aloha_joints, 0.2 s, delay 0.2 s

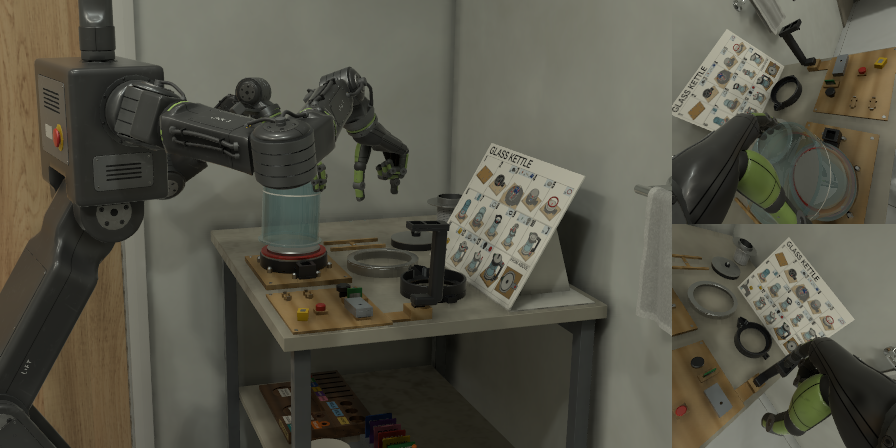R joints 70 74 -60 123 71 -72 36, 452 -284 251, 0 1 -100, 98 22 0, 47, tips 16 5 124, 15 90 125, 6 43 74, -10 41 66, -22 39 59. L joints 40 22 -24 112 54 -100 -8, 464 103 191, -2 2 -100, -59 81 3, 96, tips 14 24 117, 21 -113 119, 4 -114 120, -12 -112 119, -28 -108 99. Torso joints 456. Base. Camera -469 -1783 623, 47 85 -24, 87 -49 0
[0.704, 0.388, -0.415, 1.946, 0.944, -1.737, -0.137, 1.00, 0.014, 0.024, 0.117, 0.021, -0.113, 0.119, 0.004, -0.114, 0.120, -0.012, -0.112, 0.119, -0.028, -0.108, 0.099, 1.230, 1.287, -1.040, 2.139, 1.232, -1.254, 0.631, 0.49, 0.016, 0.005, 0.124, 0.015, 0.090, 0.125, 0.006, 0.043, 0.074, -0.010, 0.041, 0.066, -0.022, 0.039, 0.059, 0.456, 0.000, 0.000, 0.000]

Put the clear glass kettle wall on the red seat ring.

[0.669, 0.397, -0.423, 1.966, 0.910, -1.688, -0.158, 1.00, 0.011, 0.004, 0.123, 0.020, -0.099, 0.123, 0.005, -0.106, 0.122, -0.011, -0.100, 0.122, -0.028, -0.108, 0.099, 1.230, 1.288, -1.040, 2.140, 1.232, -1.254, 0.631, 0.49, 0.016, 0.005, 0.124, 0.015, 0.090, 0.125, 0.006, 0.043, 0.074, -0.010, 0.041, 0.066, -0.021, 0.040, 0.060, 0.456, 0.000, 0.000, 0.000]
